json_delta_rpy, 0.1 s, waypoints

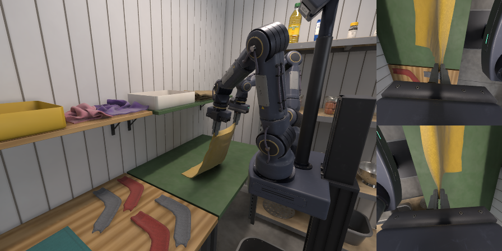R 338 -127 313, 14 -1 -99, 99 -6 14, 5. L 346 126 314, 14 -1 -99, -99 6 -14, 4. Base. Camera -37 904 585, 56 -79 -27, -82 -58 1

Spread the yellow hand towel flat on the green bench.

{"right": {"position": {"x": -62.0, "y": 12.4, "z": 81.1}, "rotation": {"roll": 0.0, "pitch": 0.3, "yaw": 0.5}, "grip": 0.06}, "left": {"position": {"x": -75.8, "y": 12.6, "z": 80.7}, "rotation": {"roll": 0.1, "pitch": 0.5, "yaw": 0.5}, "grip": 0.00}, "base": {"forward": 0.4, "left": -0.1, "turn_left": 0.0}}
